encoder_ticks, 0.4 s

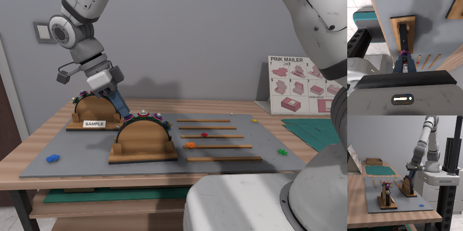R joints -54 36 98 -18 68 -29, 392 351 156, 3 -46 -89, 100 6 0, 11. Torso joints 538. Base. Camera -102 277 367, 91 -12 -41, -10 -99 5
1430,2461,3166,1841,2825,1720,11,538,0,0,2048

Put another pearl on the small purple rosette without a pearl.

1431,2461,3171,1840,2820,1721,8,538,0,0,2048
